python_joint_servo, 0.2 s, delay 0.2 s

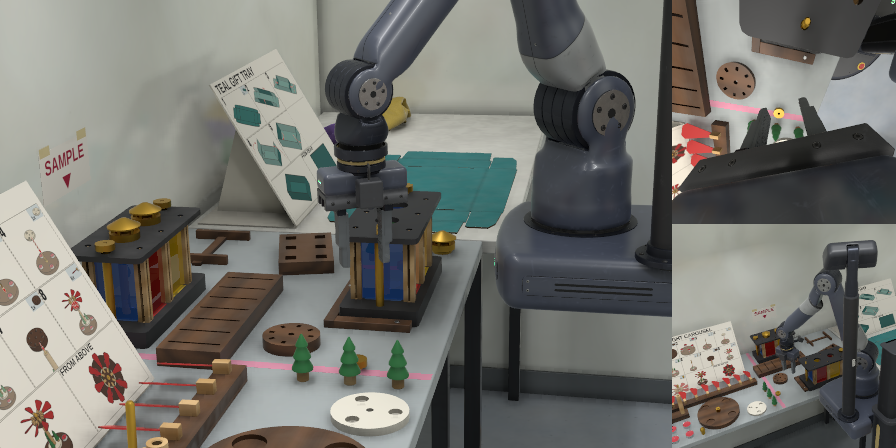R joints -40 30 107 0 44 103, 336 235 133, -1 -1 -100, -88 -47 1, 43. Torso joints 536. Base. Camera 36 1616 620, 23 -93 -30, -97 -23 -3
arm.servo_j([-0.705, 0.521, 1.864, -0.005, 0.766, 1.793])
arm.gripper.move(0.043)
torso.move(0.536)
base.move(0.000, 0.000, 0.000)

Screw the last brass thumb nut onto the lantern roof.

arm.servo_j([-0.823, 0.781, 1.737, -0.001, 0.627, 1.660])
